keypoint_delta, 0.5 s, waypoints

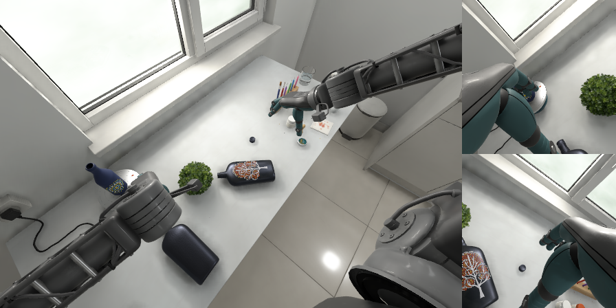R 180 481 415, 0 100 0, -67 0 74, 96, tips 15 -12 123, 21 106 124, 4 106 125, -13 107 122. L -186 495 167, 0 100 0, 67 0 -74, 96, tips 15 12 123, 21 -106 124, 4 -106 125, -13 -107 122. Base. Camera 815, 0 85 52, 100 0 0

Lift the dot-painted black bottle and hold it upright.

R499500500 L499500500 B563508357
